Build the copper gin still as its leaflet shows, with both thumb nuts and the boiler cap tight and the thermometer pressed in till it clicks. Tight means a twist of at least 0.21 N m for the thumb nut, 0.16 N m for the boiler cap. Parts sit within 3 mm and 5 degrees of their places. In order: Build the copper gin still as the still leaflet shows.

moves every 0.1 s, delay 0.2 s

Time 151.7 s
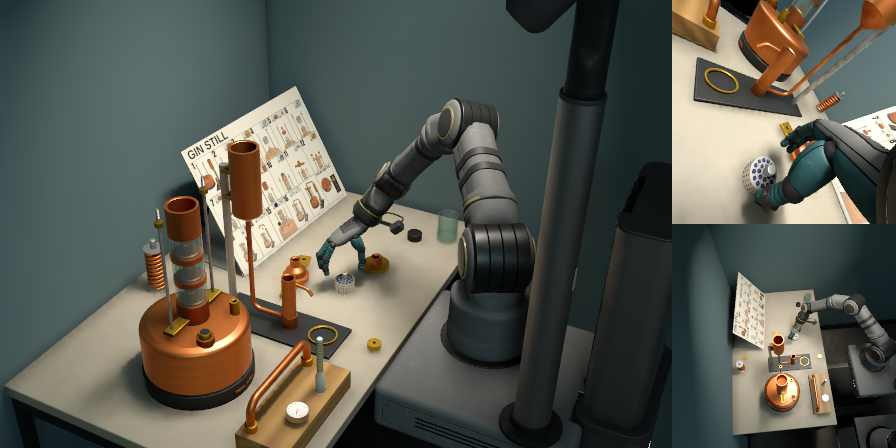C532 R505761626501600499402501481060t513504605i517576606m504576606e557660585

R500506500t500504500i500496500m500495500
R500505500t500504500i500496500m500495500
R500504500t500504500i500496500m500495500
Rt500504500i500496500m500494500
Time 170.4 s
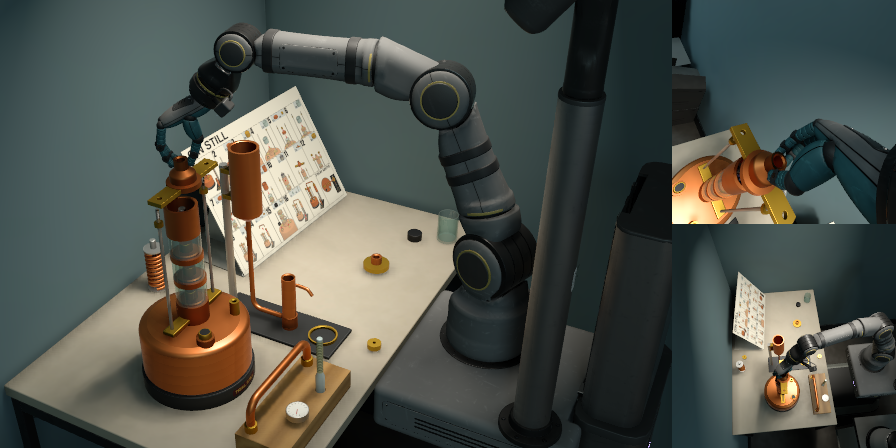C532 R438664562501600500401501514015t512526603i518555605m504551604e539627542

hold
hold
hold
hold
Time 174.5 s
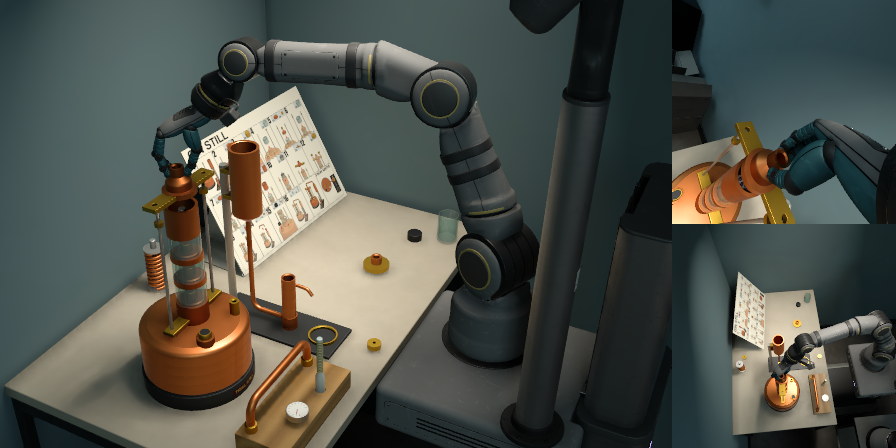C532 R437668563497600496400497506014t514527603i518557606m504551601e539627545

R500495500
R500491500t502513496
R500489500
Rt502512496
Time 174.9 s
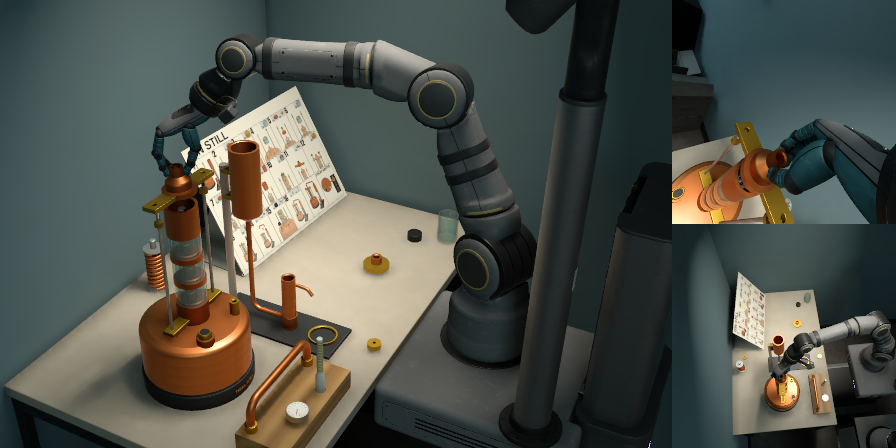C532 R437668563498600495400499506014t514528603i518558606m503552603e539627544

R501493501
Rt501512496
hold
hold
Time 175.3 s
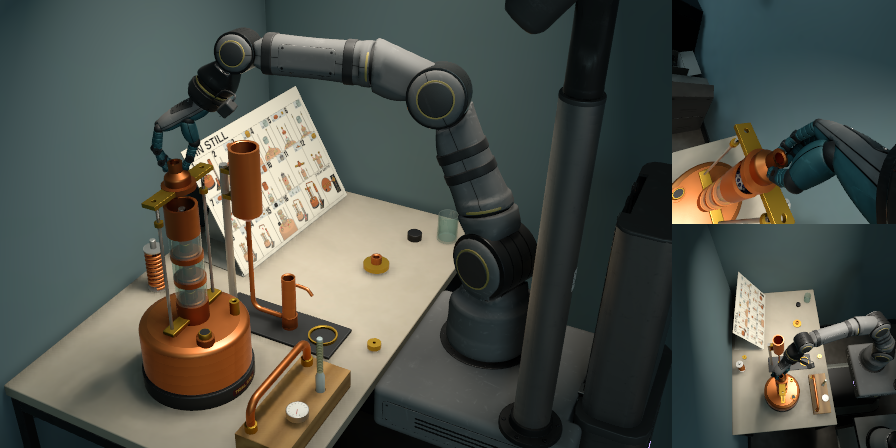C532 R437665563499600495400499506014t514528603i518558606m503551603e538628544

R502499501500498502500
R503500501499497504500
R503501502499496505500
R503502502499497505500
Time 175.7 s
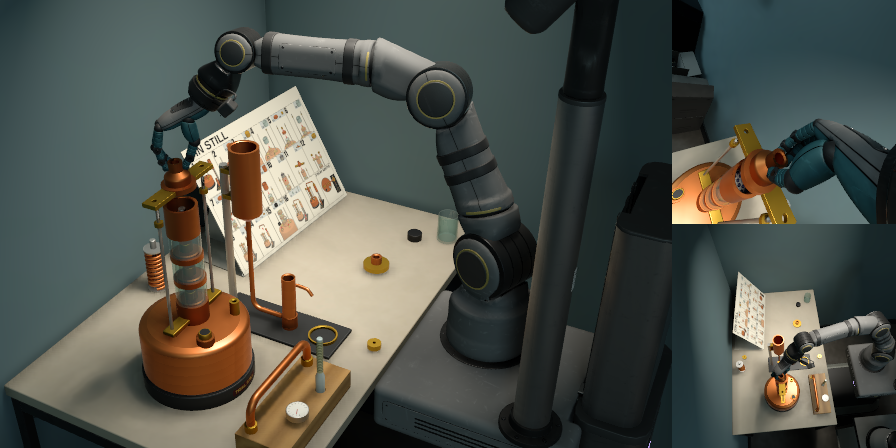C532 R437665563498600495400498505014t514528603i518558606m503551603e539627544

R502504501
R501506501
R501506500
R500505501
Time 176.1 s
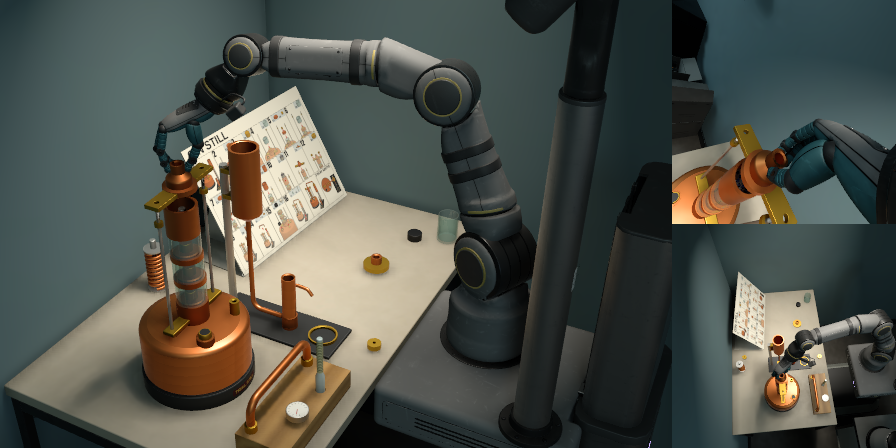C532 R437666563493600494400493502014t514528603i518558606m503551603e541626544

hold
hold
hold
R501499500
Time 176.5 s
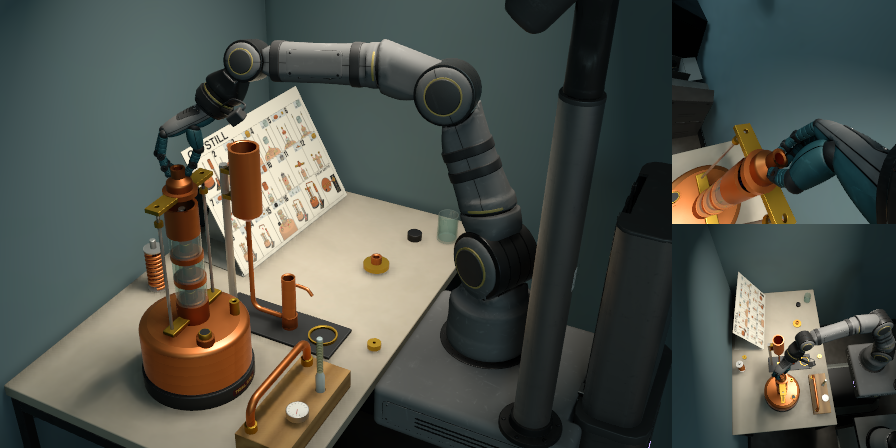C532 R437668563493600494400493502014t514528603i518558606m503551603e541626544

hold
hold
R500501501
R499504501
R499508501
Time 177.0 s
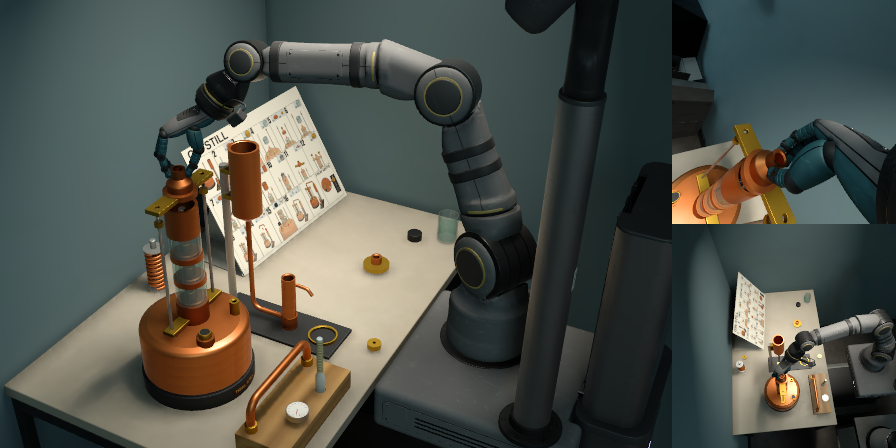C532 R437669563493600494400493502014t514528603i518558606m503551603e542626544

R500510501
R501509501
R501508501
hold
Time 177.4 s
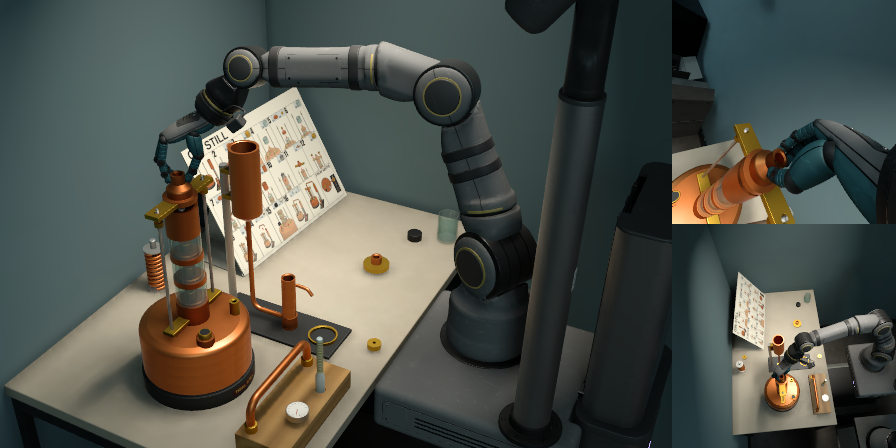C532 R437671563493600494400493502014t514528603i518558606m503551603e541627545

R500502500
hold
hold
hold
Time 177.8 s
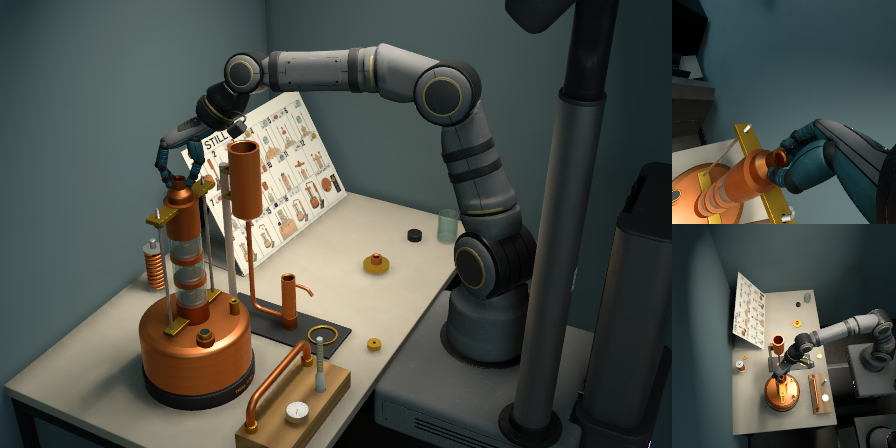C532 R437674563493600494400493502014t514528603i518558606m503551603e541627545

hold
R500500501500500496500t501506498i500495499m500499500
R499501501500500492500t500501500i500500501m500499500
R499500501500500492500t500499500i500501500m500501500
R500498500t500498500i500501500m500502500
R500487500t500498500i500502499m500503500
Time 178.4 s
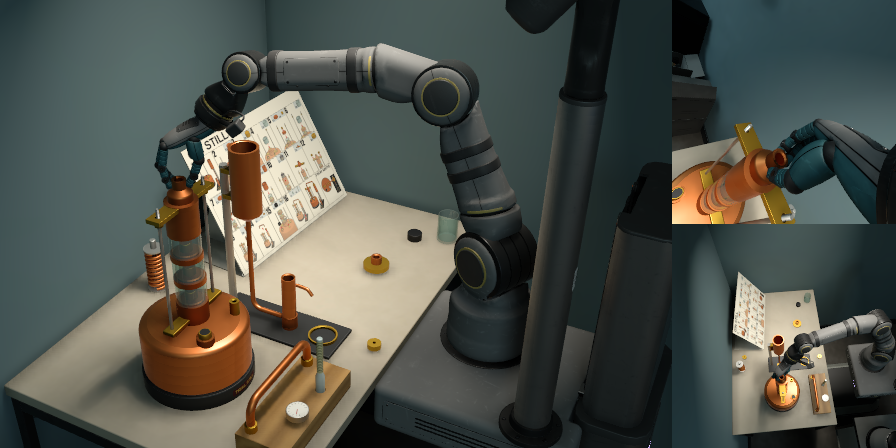C532 R437674563495600494400495502015t514527603i518558606m503551603e540627545

R501474500t500498500i500503499m500504500
R502467501500499500500t500491500i500507499m500511501
R506467502500498500500t499485500i500511499m500515501
R515476505500494500500t499485501m500514502e509497503
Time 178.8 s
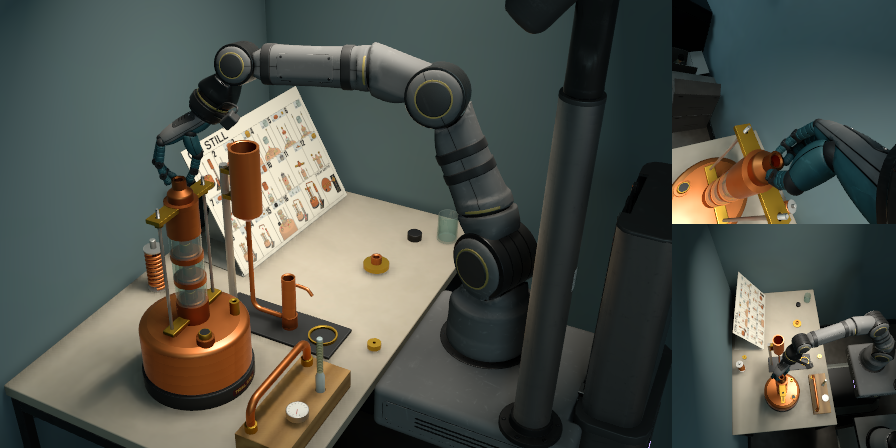C532 R437672563501600494400501502019t514525604i518560606m503554603e538628546

R526487509500490500500
R541501513501485500500
R551513516501482500500t500498500
R554526518501480500500
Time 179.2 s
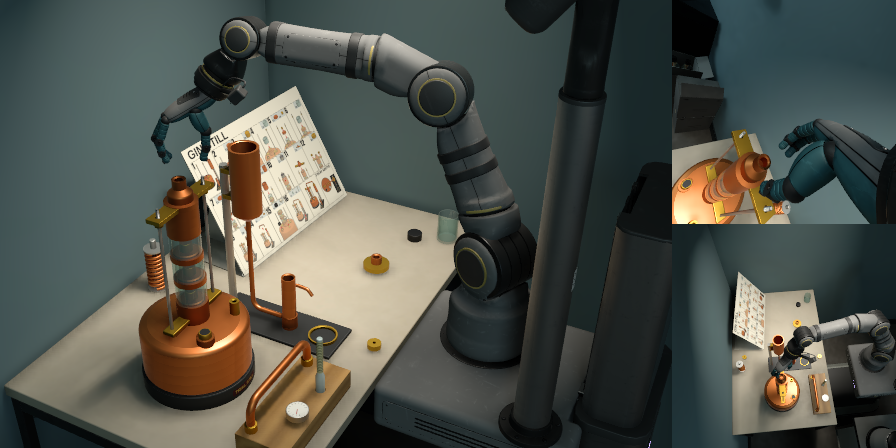C532 R441662564501600495400501496048t513510605i518571605m503570605e540627546

R551538520501481500500
R544549520501483500500
R537557518501486500500
R533561516501488500500
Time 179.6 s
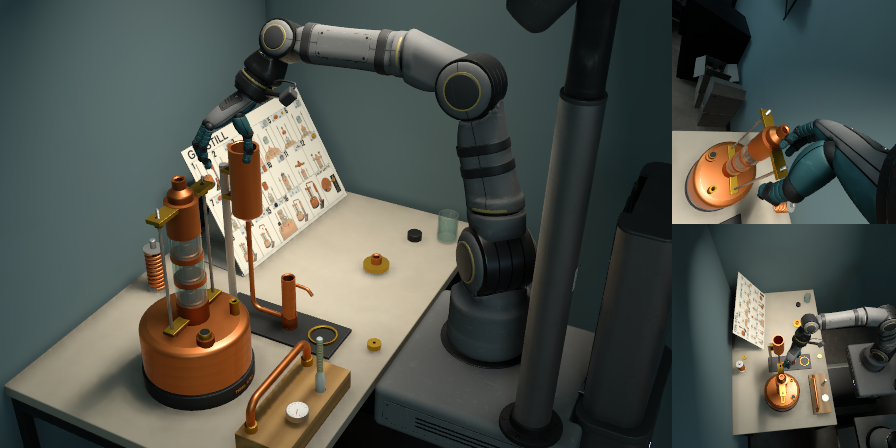C532 R458668570501600497403500475050t513508605i518571605m503570606e550623543

R532562513500489500500
R535562510500489500500
R537561508501488500500
R540560506501488500500
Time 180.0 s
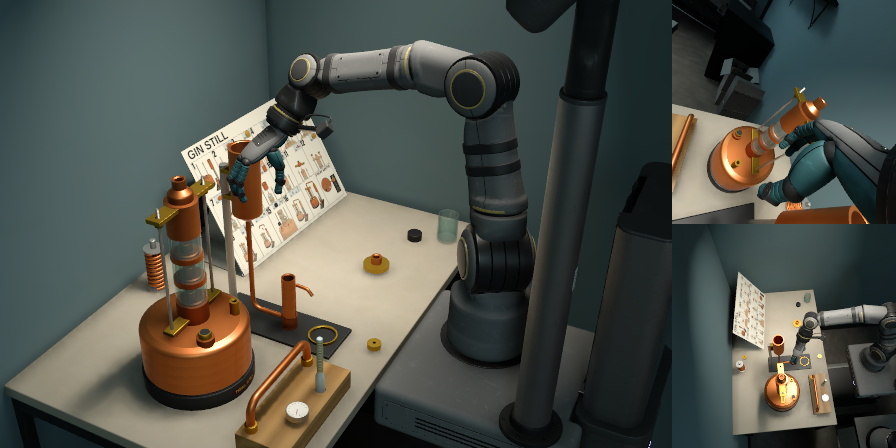C532 R470688575501600498408500461050t513508605i518571605m503570606e553623544

R541558504501487500500
R543557503501487500500
R543556502501487499500e512512526
R544556502500487499500e513515529
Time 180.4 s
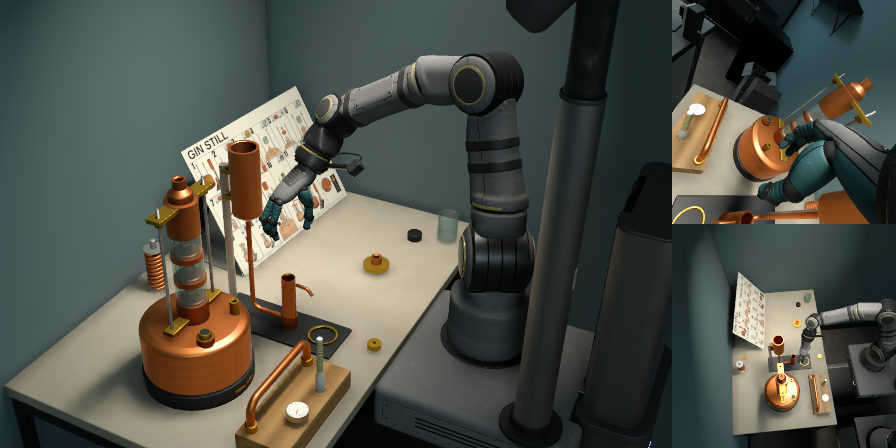C532 R481706577501600498413500450050t513508605i518571605m503570606e556625549

R544556501500487500500
R544556501500487500500
R543557501501487500500
R541558501501488500500
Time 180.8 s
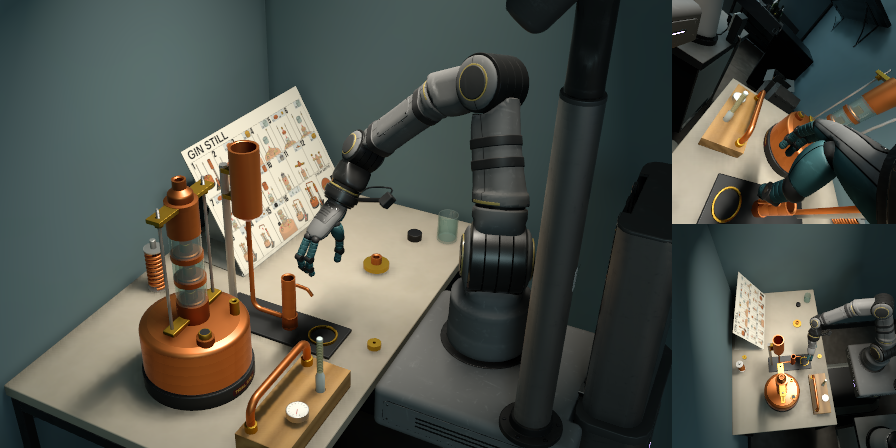C532 R497727577501600499423500436050t513508605i518571605m503570606e560629558

R539559500501488500500
R534559500500489500500
R529557500500491499500
R520547500500493499500
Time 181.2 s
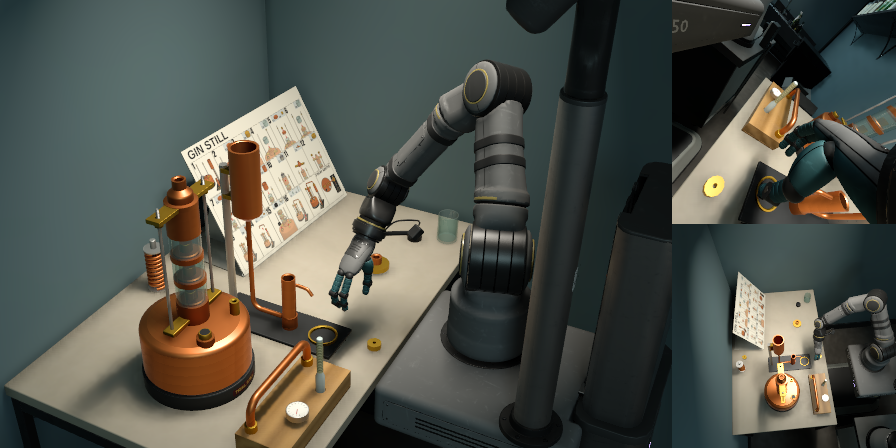C532 R511746577500600500433500426050t513508605i518571605m503570606e564638570

R512534500
R506521500501498500500
R502512500
hold
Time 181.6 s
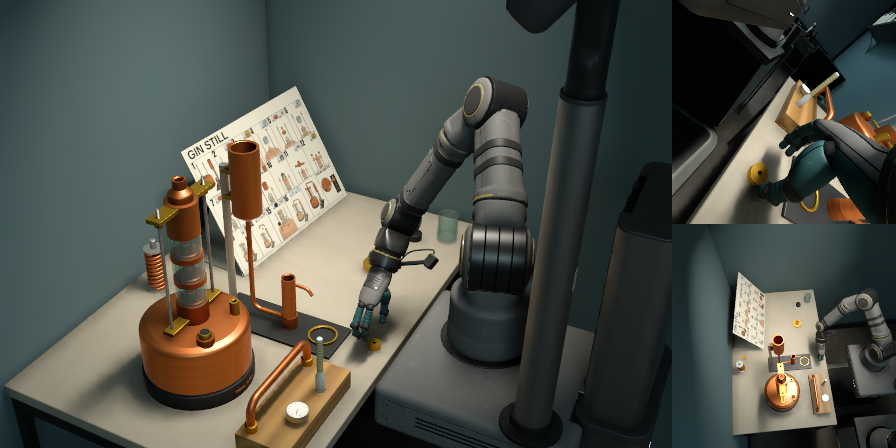C532 R519763577501600499440500420050t513508605i518571605m503570606e566649579

R500502500
hold
hold
hold
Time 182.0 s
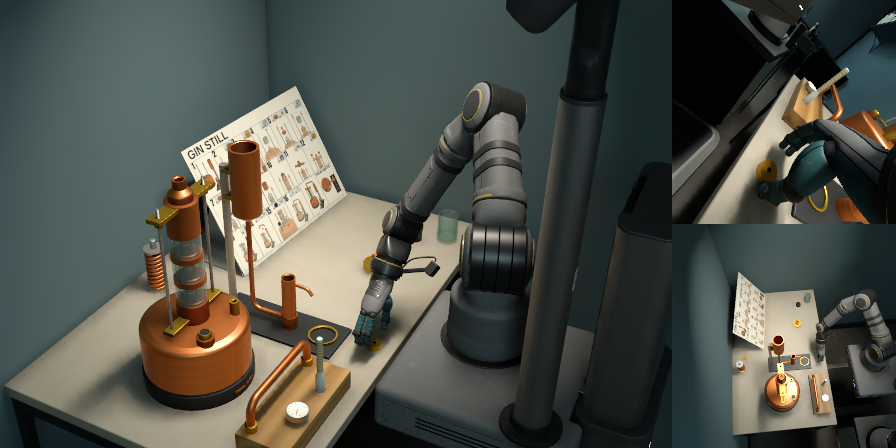C532 R519766577500600500440500420050t513508605i518571605m503570606e566651580

hold
R499500500
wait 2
R499511500t500506500i500494500m500494500
R498520500t500511500i500488500m500488500
R498520500t500512500i500487500m500487500
R499512500t500511500i500488500m500487500
Rt500510500i500489500m500494499
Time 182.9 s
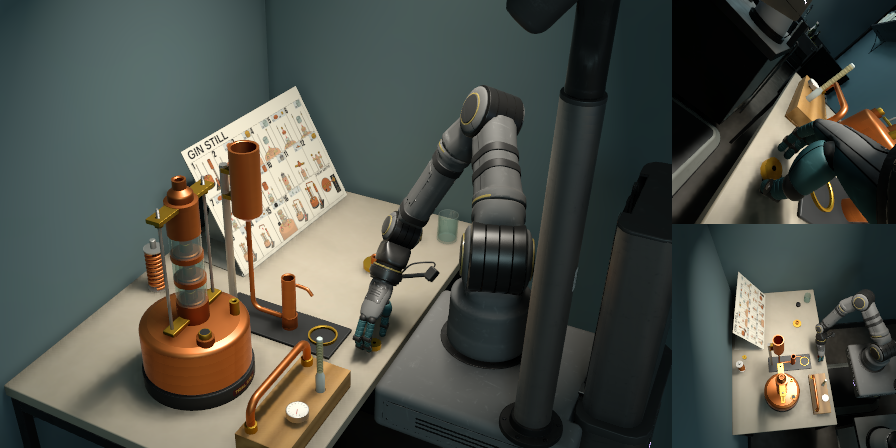C532 R519770577500600500440500420036t513514605i518564605m503563606e566654582

Rt500509500i500495500m500494499
Rt500501499i499499499m500498499
Rt501505498i499497498m500497499
Rt501510497i499494498m500496499
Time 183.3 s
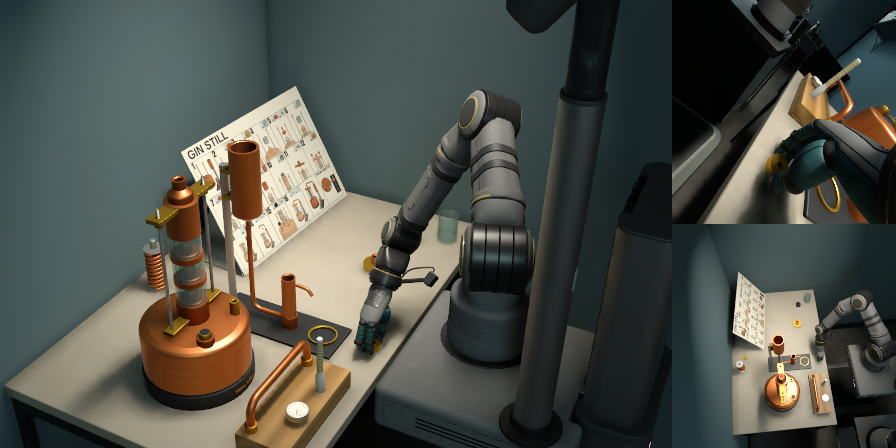C532 R519772577500600500440500420022t512521605i518556606m503555606e565656583

hold
Rt501511497i500493498m500495498
hold
hold
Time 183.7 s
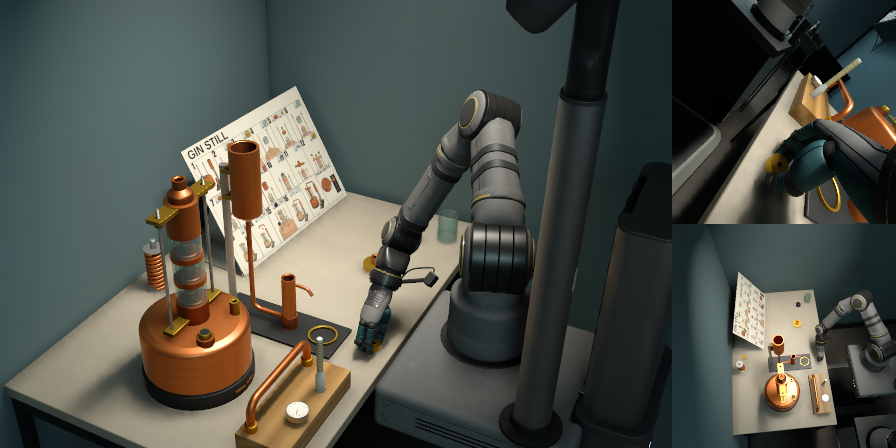C532 R519772577500600500440500420022t513521604i518556605m503554606e565656583

R498488500m501496499
R496476499
R489463496
R480457493500501500500
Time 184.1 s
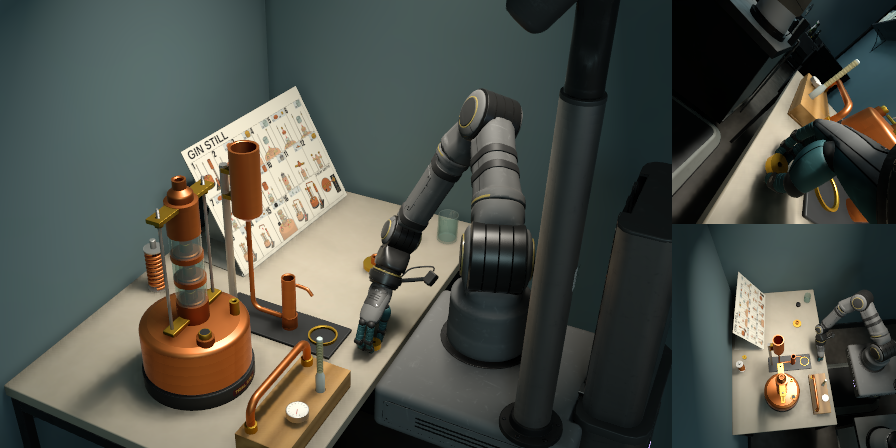C532 R519770577500600500440500420021t513521604i518556605m503554605e565656583

R471450490
R464445488500502500500
R461442487
R460442486499502500500
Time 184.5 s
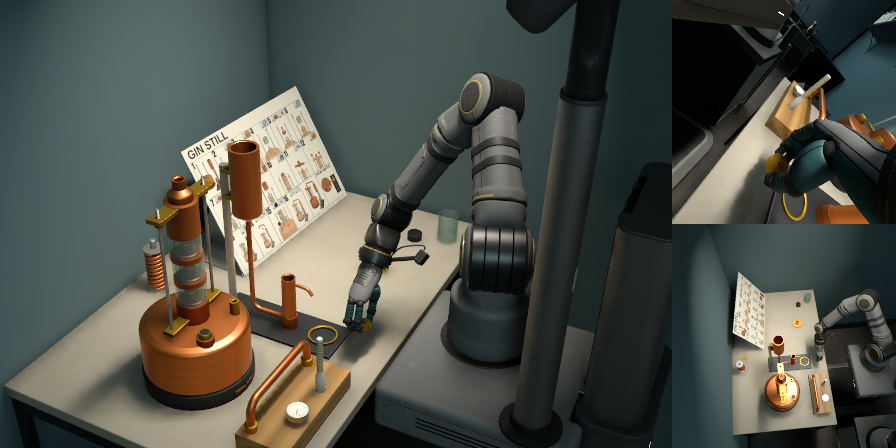C532 R514758576500600500439501421021t513521604i518556605m504554606e564646576

R459442486499502500500
R458442485499502500500
R458442485499503500500
R458441485500503500500
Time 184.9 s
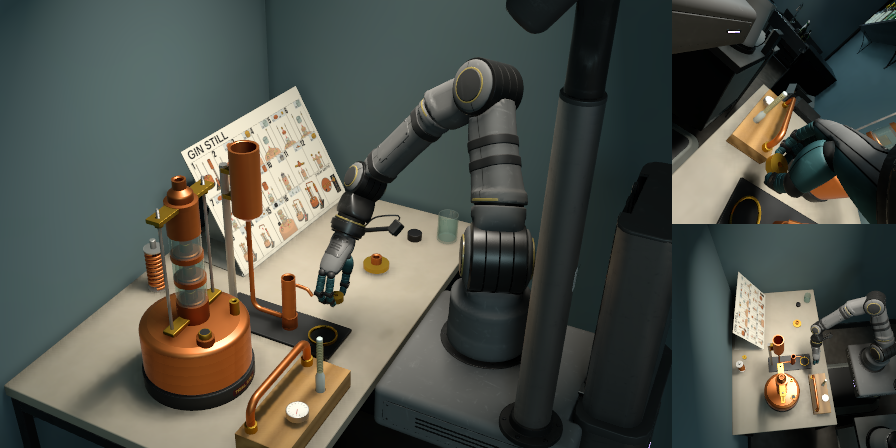C532 R499736571501600501437501422021t513521604i518556605m504554606e560635566

R459441485500504501500
R459441485500504501500
R459442484499505501500
R459442483499506500500
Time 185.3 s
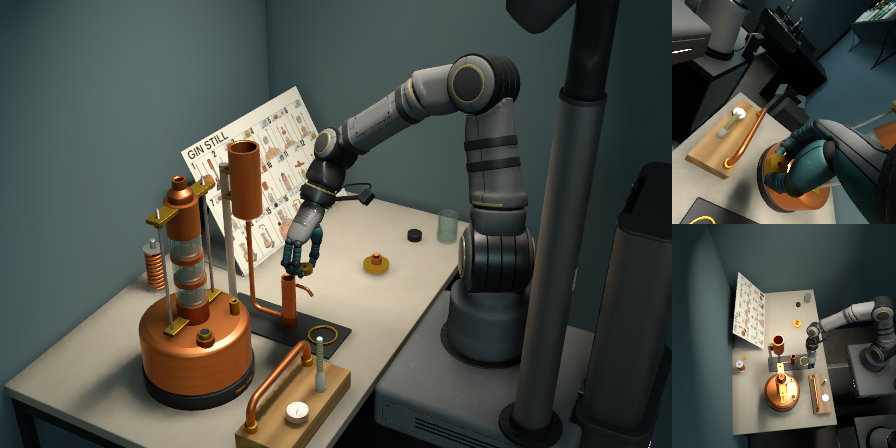C532 R485717566501600501434501425021t513521604i518556605m504554606e556628555

R460442482499508500500
R460442480500509500500
R460443478500513501500
R460445477500515501500
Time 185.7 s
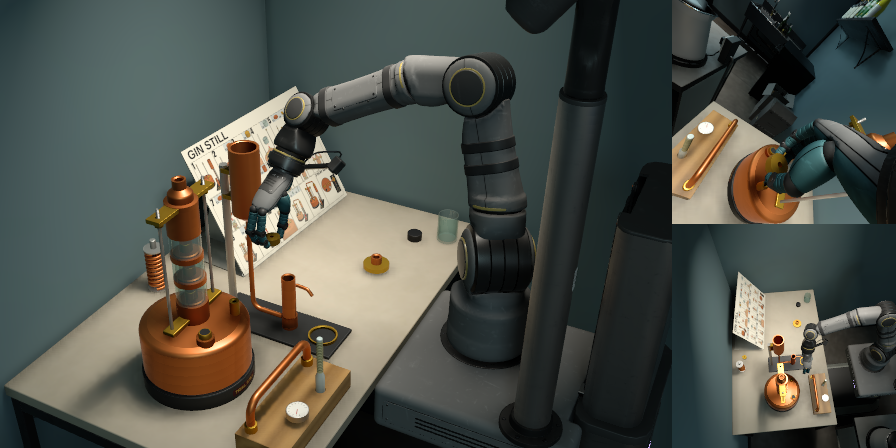C532 R473700561501600500430501429021t513521604i518556605m504554606e553625547

R457448477499519501500
R452452478499520501500
R445459482499522501500
R439468486500522500500
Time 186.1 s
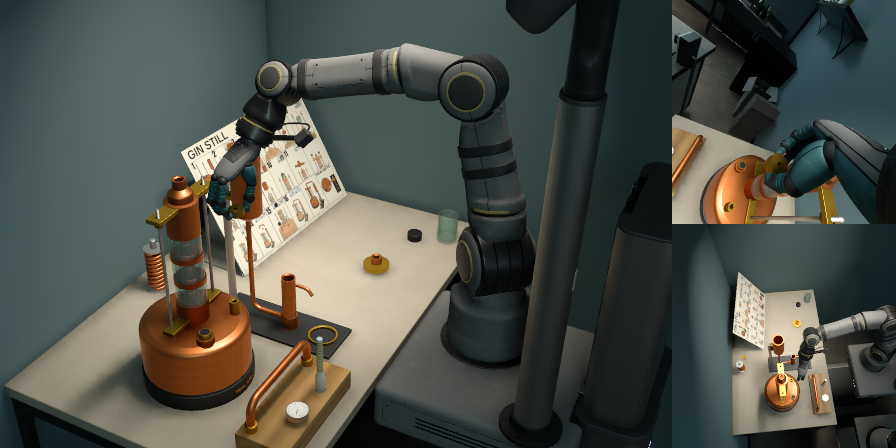C532 R458680553501600500418501443021t513521604i518556605m504554606e550624542

R439479491500521500500
R443490494500520501500
R457501497500517501500
R471507498500514501500
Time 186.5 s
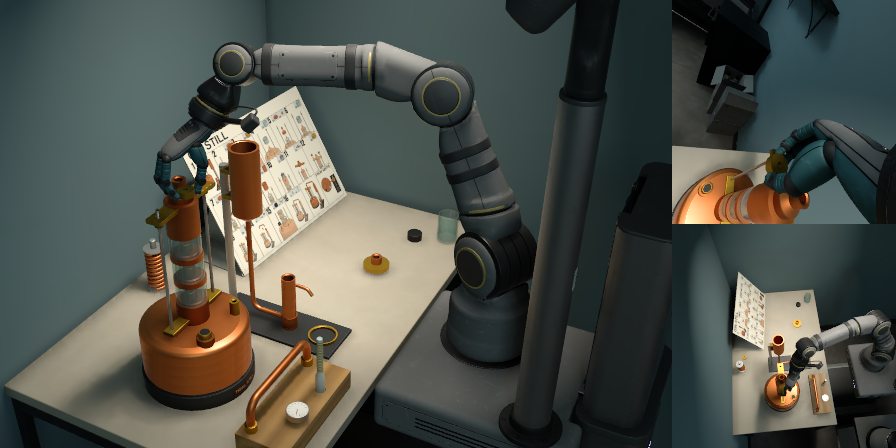C532 R439669549502600500407502464021t513521604i518556605m504554606e540627546

R485508500500509501500
R493507501500506501500
hold
hold
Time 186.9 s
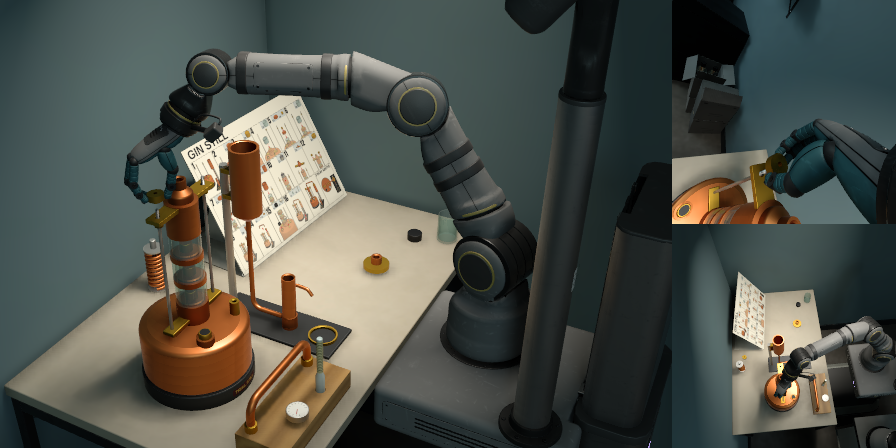C532 R429671548501600499402501479021t513521604i518556605m504554606e531632546

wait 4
R501500501
hold
hold
hold
Rt502511498i500494499m500495498
